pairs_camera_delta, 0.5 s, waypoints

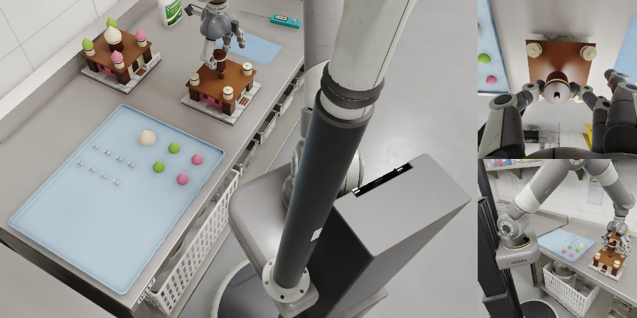R -62 -312 1247, -2 56 83, 49 -72 50, 42, tips 0 -34 175, 30 95 176, 0 31 177, -30 95 176. Base. Camera 1031, 1 -56 -83

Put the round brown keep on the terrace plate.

position x=+7 y=-1 z=+6 rotation rx=+0.3 ry=+0.3 rz=-0.2 grip=-15 thumb thumb_x=+0 thumb_y=+11 thumb_z=-3 index index_x=+0 index_y=+1 index_z=+0 middle middle_x=+0 middle_y=-17 middle_z=-5 ring ring_x=+0 ring_y=+0 ring_z=+0 | base forward=+0 left=+0 turn_left=+0.0
